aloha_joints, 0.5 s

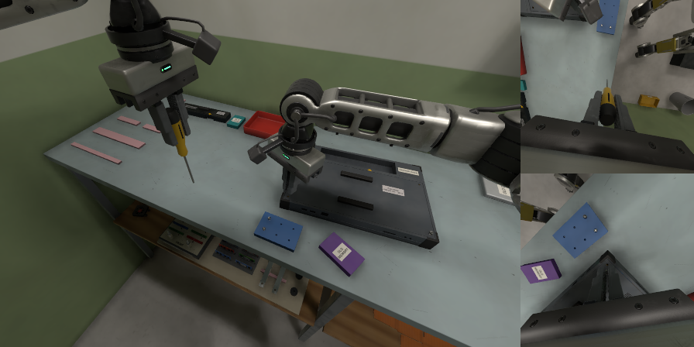R joints 78 27 -85 96 -101 91 119, 441 -79 924, -1 0 -100, 78 63 -1, 6. L joints 104 37 -86 102 -76 99 -53, 420 129 1094, 0 -2 -100, -87 50 -1, 21. Torso joints 434. Base. Camera 120 -2 1307, 69 -2 -72, -3 -100 0
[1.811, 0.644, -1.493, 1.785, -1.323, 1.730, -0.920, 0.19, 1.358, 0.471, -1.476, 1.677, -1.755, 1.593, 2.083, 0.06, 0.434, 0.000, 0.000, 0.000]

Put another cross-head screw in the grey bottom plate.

[1.811, 0.644, -1.493, 1.785, -1.323, 1.730, -0.919, 0.00, 1.339, 0.467, -1.488, 1.664, -1.774, 1.573, 2.075, 0.00, 0.434, 0.000, 0.000, 0.000]
